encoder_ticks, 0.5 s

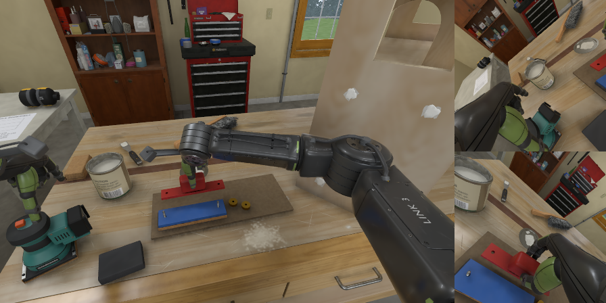R joints 86 18 -88 86 52 -75 70, 585 -12 117, 0 1 -100, 100 4 0, 28, tips 15 25 124, 24 68 125, 6 68 125, -10 42 56, -22 42 51. L joints 124 63 -118 112 76 -63 53, 502 290 205, -1 0 -100, -100 -1 1, 71, tips 15 12 123, 15 -105 124, 6 -43 74, -10 -40 66, -21 -39 60. Torso joints 433. Base. Head -12 36. Camera 110 -16 557, 79 -17 -59, -21 -98 0
3032,2253,1043,3023,2642,1193,2846,28,15,25,124,24,68,125,6,68,125,-10,42,56,-22,42,51,3459,2770,707,3328,2915,1329,2651,71,15,12,123,15,-105,124,6,-43,74,-10,-40,66,-21,-39,60,433,0,0,2048,1912,2459

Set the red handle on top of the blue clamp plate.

3030,2230,1045,3013,2638,1185,2856,13,17,45,118,23,57,122,6,57,121,-11,43,56,-22,42,51,3460,2770,708,3328,2915,1329,2652,71,15,12,123,16,-106,123,6,-43,74,-10,-40,65,-21,-39,60,433,0,0,2048,1911,2458
